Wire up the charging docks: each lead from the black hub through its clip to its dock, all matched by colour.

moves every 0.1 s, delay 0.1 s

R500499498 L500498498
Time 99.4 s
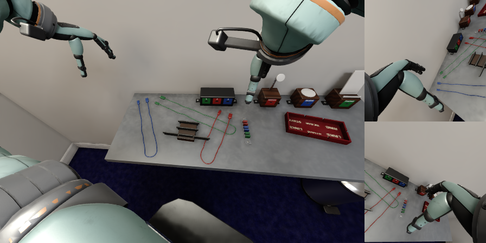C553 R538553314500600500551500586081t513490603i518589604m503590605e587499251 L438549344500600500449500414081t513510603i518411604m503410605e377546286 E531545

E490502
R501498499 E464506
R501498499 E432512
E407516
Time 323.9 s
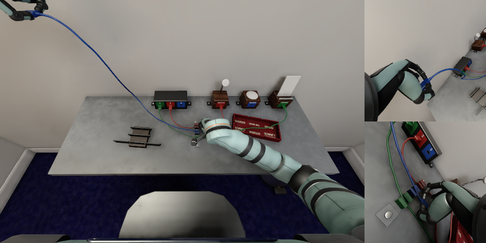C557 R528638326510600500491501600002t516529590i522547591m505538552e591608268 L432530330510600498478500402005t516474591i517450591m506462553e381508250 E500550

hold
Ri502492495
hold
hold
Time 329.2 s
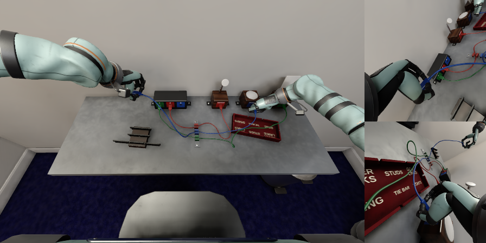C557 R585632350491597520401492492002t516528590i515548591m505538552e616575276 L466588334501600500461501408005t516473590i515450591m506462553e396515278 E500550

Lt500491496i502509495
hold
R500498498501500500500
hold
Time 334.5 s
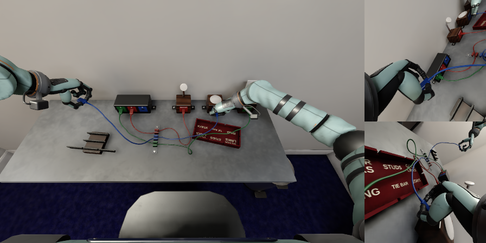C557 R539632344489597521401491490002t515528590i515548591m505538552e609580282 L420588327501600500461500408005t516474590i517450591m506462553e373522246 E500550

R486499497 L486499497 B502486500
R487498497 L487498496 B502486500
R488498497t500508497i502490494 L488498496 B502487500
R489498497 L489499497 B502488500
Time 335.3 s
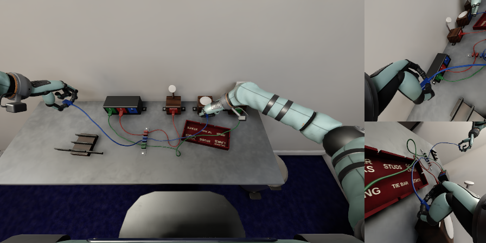C557 R528632343489597521401490490002t514528590i515548591m505538552e605581286 L409589326501600499461500408005t516474590i517450591m506462553e371524240 E500550

R493498498 L493498497 B501491500
R493498497 L493498497 B501492500
R494499498 L494498498 B501493501
R495499499 L495498499 B501494500
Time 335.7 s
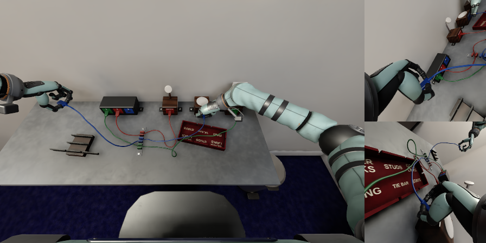C557 R525632342489597521401490490002t514528590i515548591m505538552e603581287 L405589325501600499461500408005t516474590i517450591m506462553e370525238 E500550

R495498499 L496498499 B501495500
R497498498 L497499498 B501497500
R498498498 L498499498 B500497500
R498499498 L498498498
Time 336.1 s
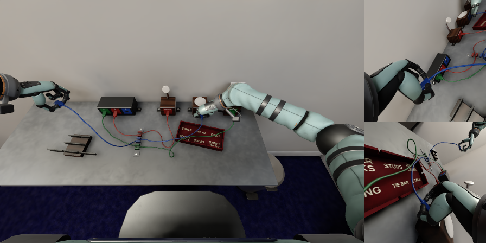C557 R523632342488597521401490490002t514528590i515548591m505538552e602581287 L404589325501600499461500408005t516474590i517450591m506462553e370525237 E500550

hold
hold
hold
hold
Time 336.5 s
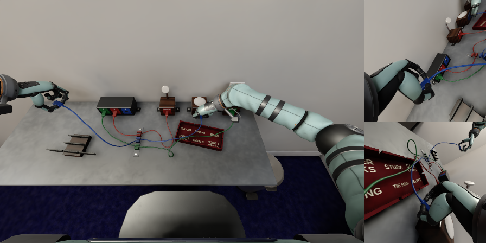C557 R522632342489597521401490490002t514528590i515548591m505538552e602581287 L403589325501600499461500408005t516474590i517450591m506462553e370525237 E500550

hold
hold
hold
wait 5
Le498504502
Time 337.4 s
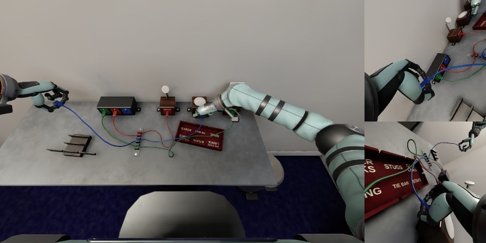C557 R522632342489597521401490490002t514528590i515548591m505538552e602581287 L403589325501600499461500408005t516474590i517450591m506462553e370525237 E500550

hold
Le498506501
hold
Le497509501
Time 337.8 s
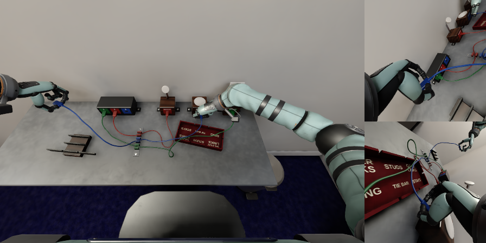C557 R522632342489597521401490490002t514528590i515548591m505538552e602581287 L403588325501600500461500408005t516474590i517450591m506462553e369528236 E500550

Le496513500
Le495517499
Le495522500
Rt502509497 Le495531501
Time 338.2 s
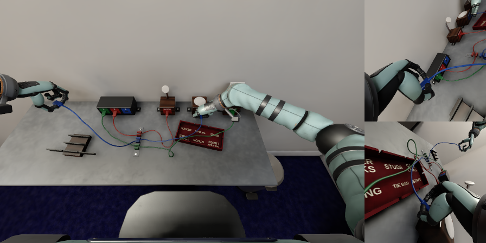C557 R522632342489597521401490490002t514528590i515548591m505538552e602581287 L403589325501600500461500408005t516474590i517450591m506462553e367537236 E500550

L504501498500504500500e496533502
L511507500501509499500e498528507
Re499501501 L516512501501514499500e500523511
L518513502501517498500
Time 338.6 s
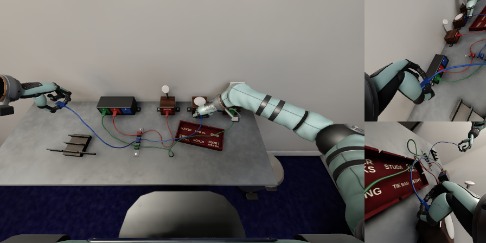C557 R523632341489597521401490490003t515528591i516548591m505538552e602581287 L406591325502600500452501412005t516474590i517450591m506462553e366549238 E500550

L519514501501519498500
L520516501502519498500
L520516502502518498500
L520515502501518498500t502491497
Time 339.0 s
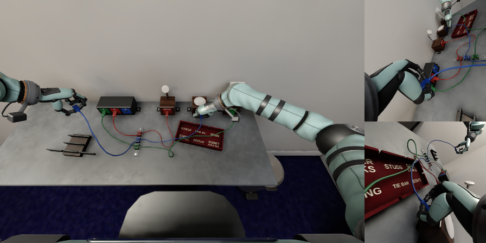C557 R522632341489597521401490490003t515528591i516548591m505538552e602581287 L414598326505600501430504429005t516474590i517450591m506462553e367560244 E500550

L519515502500518498500
L519516502501519498500
L519517503501518498500
L518519504501517498500
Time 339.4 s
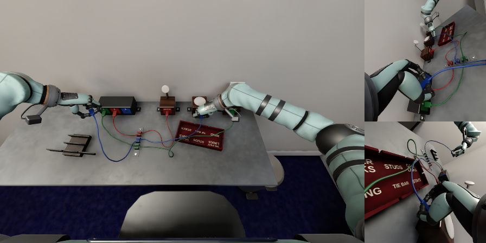C557 R522632341489597521401490490003t515528591i516548591m505538552e602581287 L423606327508600500413507452005t516474590i517451591m506462553e371571252 E500550

L517520504501516498500
L517521505501516498500
L517522505501516498500
L517523505501516498500
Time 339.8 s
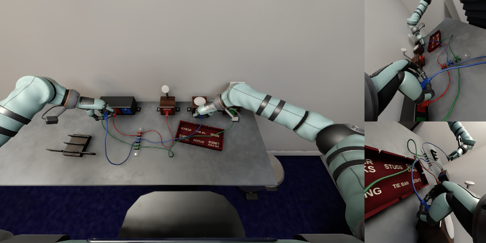C557 R522632341489597521401490490003t515528591i516548591m505538552e602581287 L430616330511599498404510475005t516474590i517451591m506462553e378580260 E500550

L515522507501515497500
L514520508501514497500
L511517508501512498500
L506513510501510498500
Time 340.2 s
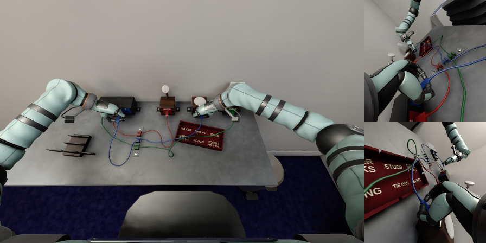C557 R522632341489597521401490490003t515528591i516548591m505538552e602581287 L437626333515599496401515498005t516474590i517451591m506462553e386586269 E500550

L503509512501507498500
L502507513501506498500
L501504510500504498500
Rt500509495i502491494
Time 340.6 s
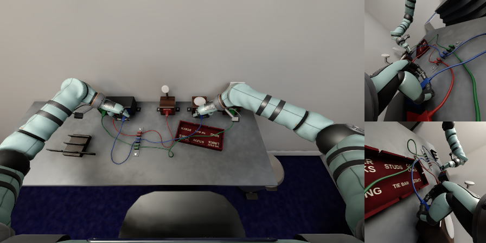C557 R522632341489597521401490490003t515528591i516548591m505538552e602581287 L438631339518598494402519509005t516474590i517451591m506462553e393588276 E500550

hold
hold
hold
hold
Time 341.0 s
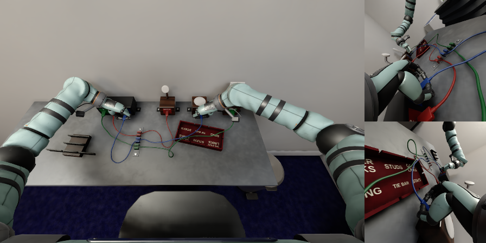C557 R522632341489597521401490490002t514528590i517548591m505538552e602581287 L438631339518598494402519510005t516474590i517451591m506462553e393588276 E500550

L501499500
hold
hold
hold
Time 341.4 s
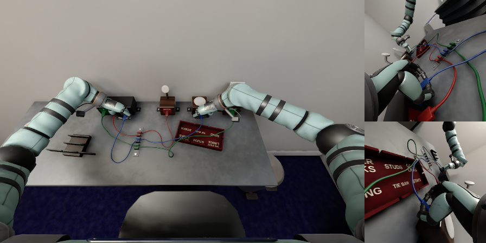C557 R522632341488597521401490490002t514528590i517548591m505538552e602581287 L438631339518598494402519509005t516474590i517451591m506462553e393588276 E500550

hold
R500498500498501501500 L500498500500499502500
R499497501496502503500 L500498501500498504500
R499497501495502504500 L500498502500498504500
R499498501495503504500 L500498502500498504500
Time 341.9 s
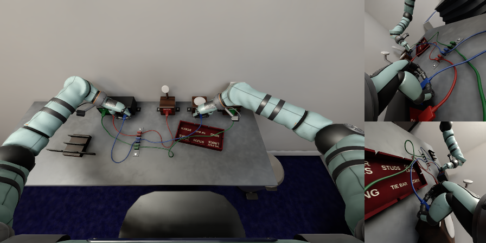C557 R522631342485598516401486493002t514528590i517548591m505538552e601582287 L438631340514599494401515507005t516474590i517451591m506462553e393587277 E500550

R499497501495503503500 L500498502500498504500
R499497501496502503500 L500498502500498504500
R499498500497501502500
hold
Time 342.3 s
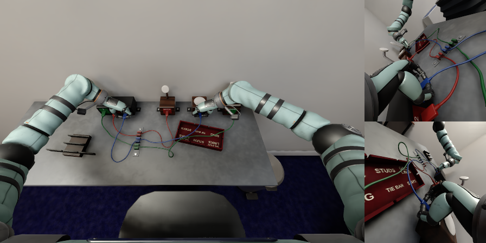C557 R521631342482598510402482497002t514528590i517548591m505538552e600582287 L437631341509599494401510505005t516474590i517451591m506462553e393586277 E500550

hold
hold
R501498499t502509496 L500499500
R501498500 L500499501
R501498502 L500498501
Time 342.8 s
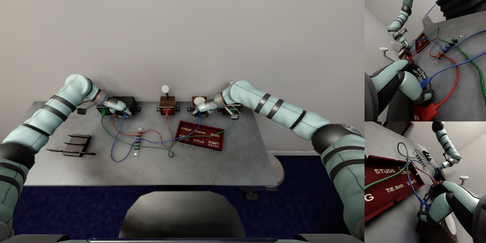C557 R521631342482598510402482497002t515528590i517548591m505538552e600582287 L437631342509599494401510505005t516474590i517451591m506462553e393586278 E500550

R500498502 L500498502
R500498502 L500498502
R501499503 L501498502
R501499503 L501499503
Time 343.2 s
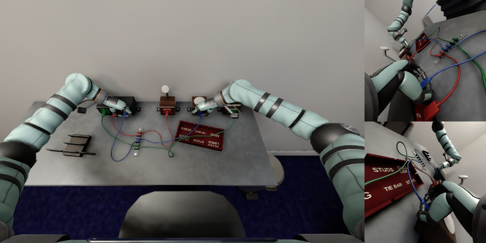C557 R521631344482598510402482497002t516528590i517548591m505538552e599582288 L437631343509599494401510505005t517474590i517451591m506462553e394586279 E500550

R501499503 L501499504
R501499503
L500499503
R501499501 L500499501
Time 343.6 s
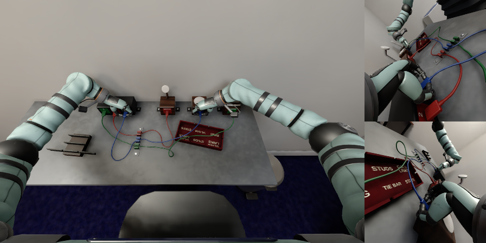C557 R521631345482598510402482497002t516528590i517548591m505538552e599582289 L437631344509599495401510505005t518474591i517451591m506462553e395586281 E500550

R501499499 L500499499
hold
L500498499
Lt498490496i500509495
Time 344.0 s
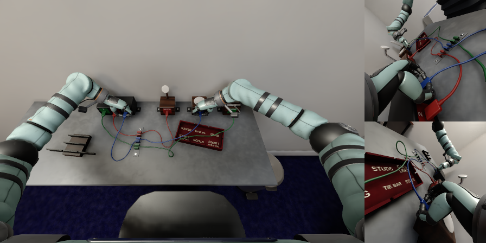C557 R521631344482598510402482497002t516528590i517548591m505538552e599582289 L437631344509599495401510505005t518474591i517451591m506462553e394586280 E500550

hold
hold
hold
hold
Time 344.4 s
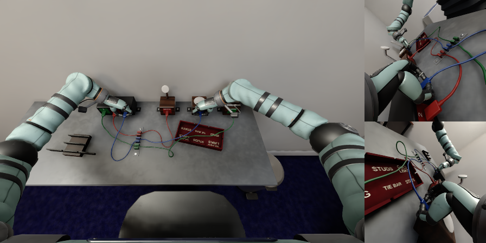C557 R521631344482598510402482497002t516528590i517548591m505538552e599582289 L437631344509599495401510505005t517474590i515450591m506462553e394586280 E500550

hold
hold
R501499498
R501498496501500500500
R500499497506498500500
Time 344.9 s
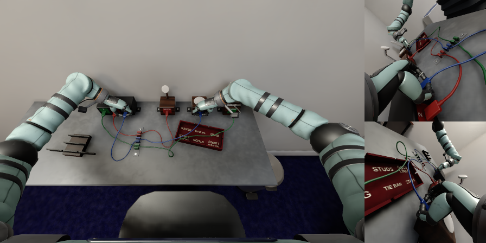C557 R521631344482598511402482497002t516528590i517548591m505538552e600582288 L437631344509599495401510505005t517474590i515450591m506462553e394586279 E500550

R500501498509497500500
R500500498507497500500
hold
R500499499
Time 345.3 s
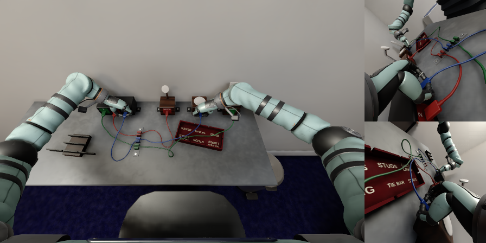C557 R521631343481596519402483492002t516528590i517548591m505538552e601584286 L437631344509599495401510505005t517474590i515450591m506462553e394586279 E500550

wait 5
R500499500
R500499501
R500499502
R500498503 Lt498491496
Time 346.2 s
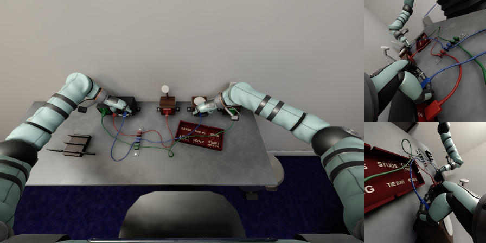C557 R521631344481596519402483492002t516528590i517548591m505538552e600584287 L437631344509599495401510505005t517474590i515450591m506462553e394586279 E500550

R500498503
R501499503
hold
hold
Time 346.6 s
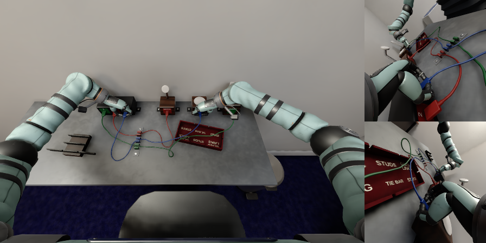C557 R521631345481596519402483492002t516528590i517548591m505538552e600584287 L437631344509599495401510505005t516474590i515450591m506462553e394586280 E500550

R501499500
hold
hold
hold
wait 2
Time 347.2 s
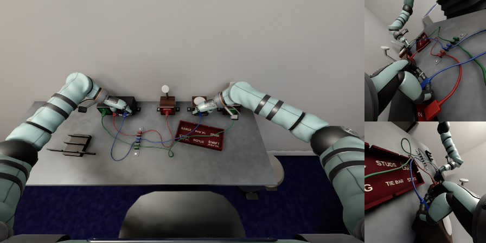C557 R521631345481596519402483492002t516528590i517548591m505538552e600584287 L437631344509599495401510505005t516474590i515450591m506462553e394586280 E500550

hold
R501499501t500517491i502485489m500500501
R500499502t502522486i504480484
hold
R501499501t502522487i505479483
R502499500t501521488m500500499
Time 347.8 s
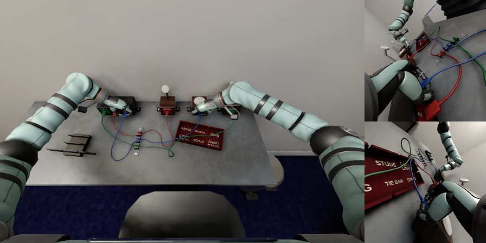C557 R521631345481596519402483492001t517530589i515548591m505538553e600584287 L437631344509599495401510505005t516474590i515450591m506462553e394586280 E500550

R502500499
hold
R501498499
R501496499
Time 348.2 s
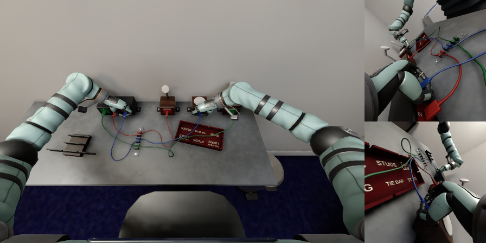C557 R521631344481596519402483492000t517530589i515549591m505538552e600584287 L437631344509599495401510505005t516474590i515450591m506462553e394586280 E500550

R501497500
R501499501i506478481 Lt498491496i502510494
R500499501
R500498501
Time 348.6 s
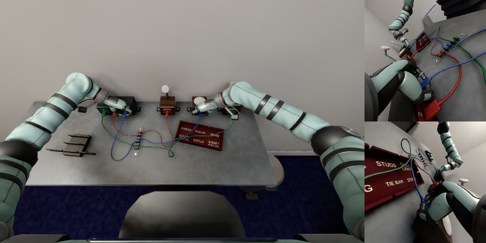C557 R521631344481596519402483492000t517530589i515549591m505538552e600584287 L437631344509599495401510505005t515474590i515450591m506462553e394586280 E500550

L501499500
R500499501
hold
R502499500
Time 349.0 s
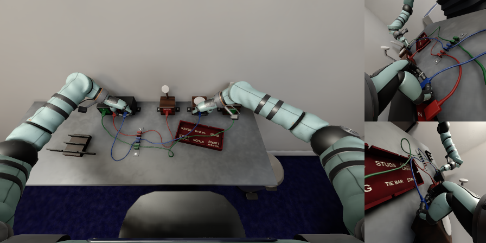C557 R521631345481596519402483492000t517530589i515548591m505538552e600584287 L437631344509599495401510505005t515474590i515450591m506462553e394586280 E500550

R503499499
R502499499t500520488
R501500499
R501501499
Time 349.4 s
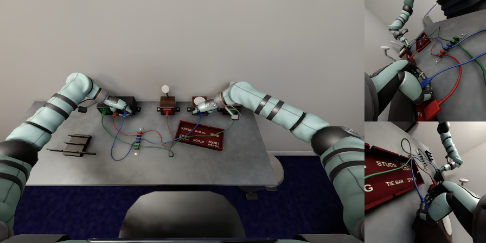C557 R522631344481596519402483492000t517530589i515549591m505538552e601584287 L437631344509599495401510505005t515474590i515450591m506462553e394586280 E500550

hold
R501499501
hold
R501498501
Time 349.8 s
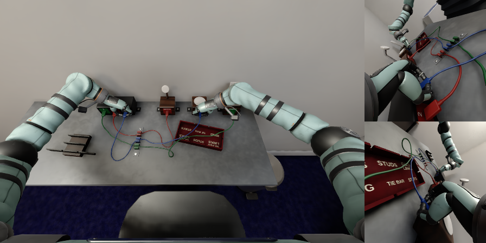C557 R522632344481596519402483492000t516530589i515549591m505538552e600584287 L437631344509599495401510505005t515474590i515450591m506462553e394586280 E500550

hold
R501498500
R500499499t500520489i506477480
hold
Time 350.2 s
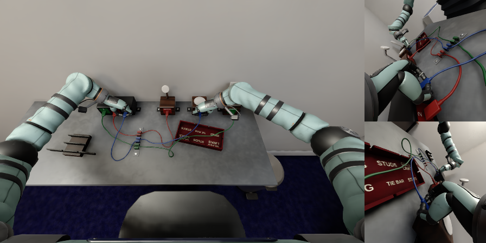C557 R522631344481596519402483492000t516530589i515549591m505538552e600584287 L437631344509599495401510505005t515474590i515450591m506462553e394586280 E500550

R499499499
R498498498
R498498500
hold
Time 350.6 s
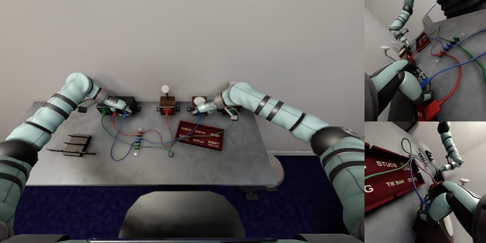C557 R521631344481596519402483492001t515530589i515548591m505538552e600584287 L437631344509599495401510505005t515474590i515450591m506462553e394586279 E500550

R500498501
R501498501
R501499501
hold
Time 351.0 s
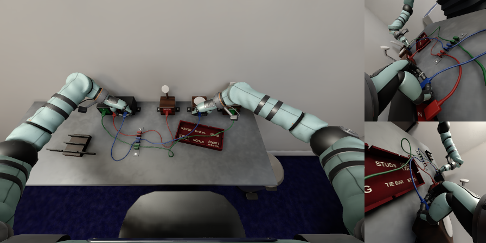C557 R521631344481596519402483492001t515530589i515548591m505538552e600584287 L437631344509599495401510505005t515474590i515450591m506462553e394586280 E500550

R500497499
R501496499
hold
R501498498
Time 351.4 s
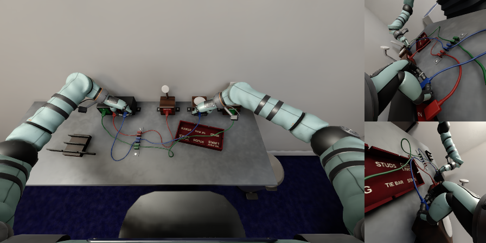C557 R521631344481596519402483492001t515530590i515548591m505538552e600584287 L437631344509599495401510505005t515474590i515450591m506462553e394586279 E500550

R500497499
R500497500 Lt497491496
R501497501
R500498501
